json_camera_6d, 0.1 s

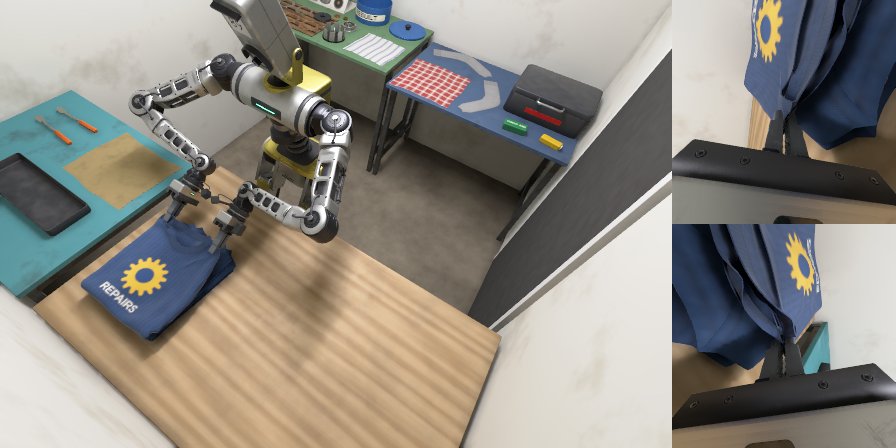R -542 -19 1163, -52 85 -6, -21 -20 -96, 6. L -376 80 1106, -53 85 -6, 21 20 96, 5. Base. Camera 1841, 8 -59 -80
{"right": {"position": [-0.542, -0.019, 1.163], "rotation": [0.826, 0.490, -0.279, -0.208, -0.195, -0.958], "gripper": 0.006}, "left": {"position": [-0.376, 0.080, 1.106], "rotation": [-0.824, -0.491, 0.282, 0.211, 0.196, 0.958], "gripper": 0.005}, "base": [0.000, 0.000, 0.000]}

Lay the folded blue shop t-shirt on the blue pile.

{"right": {"position": [-0.540, -0.017, 1.169], "rotation": [0.825, 0.492, -0.277, -0.199, -0.207, -0.958], "gripper": 0.006}, "left": {"position": [-0.375, 0.081, 1.112], "rotation": [-0.825, -0.491, 0.280, 0.203, 0.205, 0.957], "gripper": 0.000}, "base": [0.000, 0.000, 0.000]}
